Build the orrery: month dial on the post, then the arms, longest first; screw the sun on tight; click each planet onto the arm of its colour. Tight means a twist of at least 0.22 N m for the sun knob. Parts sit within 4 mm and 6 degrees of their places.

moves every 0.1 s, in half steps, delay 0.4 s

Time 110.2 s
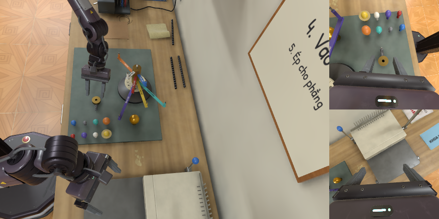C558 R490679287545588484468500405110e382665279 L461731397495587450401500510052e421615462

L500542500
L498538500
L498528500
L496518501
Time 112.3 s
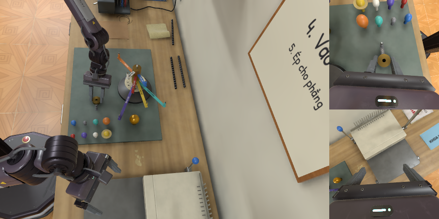C558 R490679287545588484468500405110e382665279 L461742398495587450401500510036e424622457

L542406520500468500500
L548410523500466500500
L548412523498466500500
L550410523498464500500
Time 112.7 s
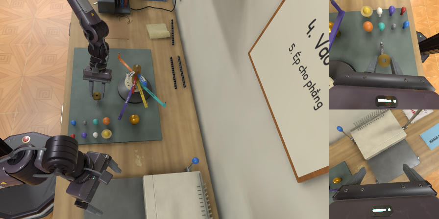C558 R490679287545588484468500405110e382665279 L463732399498587450400501505036e420616462

L550412523500464500500
L548416523500464500500
L546430523500464500500
L548448523500464500500
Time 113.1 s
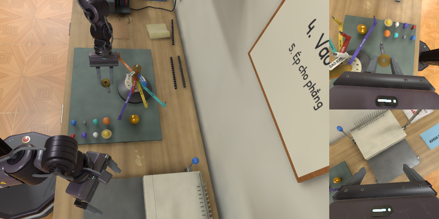C558 R490679287545588484468500405110e382665279 L474711404510587451402500480036e412606469

L548470523500464500500
L548488523500466500500
L548496523500466500500
L546496521502466498500
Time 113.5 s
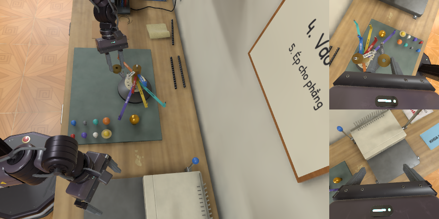C558 R490679287545588484468500405110e382665279 L485694410524587456412500453036e407601471

L537500518502470498500
L529504516500476500500e523502490
L518504509500484500500
L513502506500490498500
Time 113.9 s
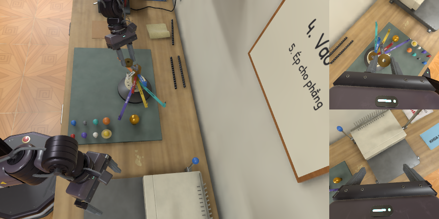C558 R490679287545588484468500405110e382665279 L496690415534587463428499431036e409602471

hold
hold
hold
hold
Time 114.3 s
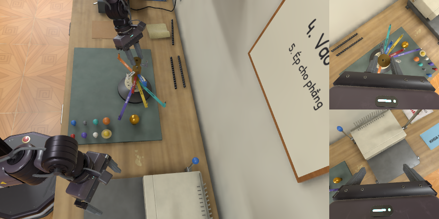C558 R490679287545588484468500405110e382665279 L504691419540587471442500419036e412602469

hold
hold
L495496497
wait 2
L498498498
L498500498
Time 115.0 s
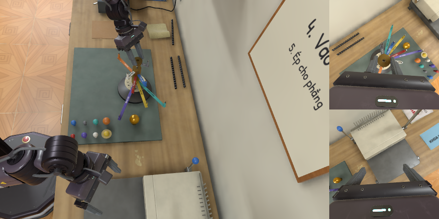C558 R490679287545588484468500405110e382665279 L505692419541586471443500418036e413602469

L498508498
L496516499
L496520499
L496520501
L498518498
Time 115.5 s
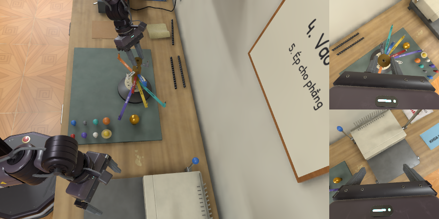C558 R490679287545588484468500405110e382665279 L504692419541586471443500418036e413603469

L498518498
L496514499
L498510498500500500516
L498504498
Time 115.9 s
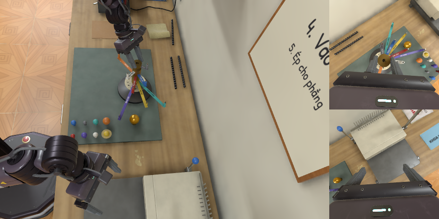C558 R490679287545588484468500405110e382665279 L504697419541586471443500418036e414604468

hold
hold
hold
hold
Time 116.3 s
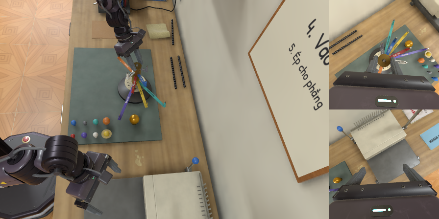C558 R490679287545588484468500405110e382665279 L504700419541587471443500418036e415605468

hold
hold
L498472498
L497448494502496502500
